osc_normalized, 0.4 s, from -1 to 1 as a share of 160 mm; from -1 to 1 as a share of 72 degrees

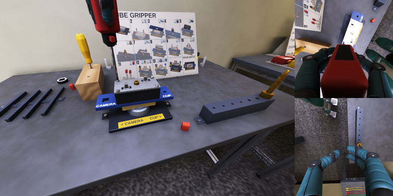R 330 -331 275, -1 -1 -100, 97 24 -1, 17, tips 0 -18 146, 12 16 146, -12 16 146. L 439 81 242, 1 0 -100, -87 -50 -1, 35, tips 0 26 144, 12 -26 146, -12 -26 146. Base. Head 0 38. Camera 194 0 232, 79 0 -61, 0 -100 0

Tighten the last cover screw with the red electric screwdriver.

[0.000, 0.000, 0.000, 0.000, 0.000, 0.000, 0.73, 0.000, 0.000, 0.000, 0.000, 0.000, 0.000, 0.000, 0.000, 0.000, 0.002, 0.001, -0.005, 0.000, 0.000, 0.000, 0.67, 0.000, 0.000, 0.000, 0.000, 0.000, 0.000, 0.000, 0.000, 0.000, 0.000, 0.000, 0.000, 0.000, 0.000]
